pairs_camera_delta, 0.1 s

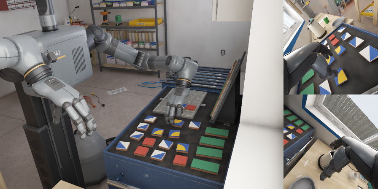R -180 77 638, 7 90 42, 89 13 -43, 96, tips 17 -13 122, 29 106 123, 6 107 125, -18 107 121. L 138 100 1050, 4 91 42, 48 -38 79, 54, tips 17 -11 124, 27 -82 125, 6 -82 125, -13 -41 67. Base. Camera 597, -7 -90 -42

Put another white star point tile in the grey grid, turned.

R: position x=+0 y=+0 z=+0 rotation rx=+0.1 ry=+0.0 rz=+0.0 thumb thumb_x=+0 thumb_y=+0 thumb_z=+0 | L: position x=-16 y=+21 z=-40 rotation rx=-0.6 ry=+0.9 rz=-0.6 grip=+1 thumb thumb_x=+0 thumb_y=+0 thumb_z=+0 index index_x=+0 index_y=+0 index_z=+0 middle middle_x=+0 middle_y=+0 middle_z=+0 ring ring_x=+0 ring_y=+0 ring_z=+0 | base forward=+0 left=+0 turn_left=+0.0
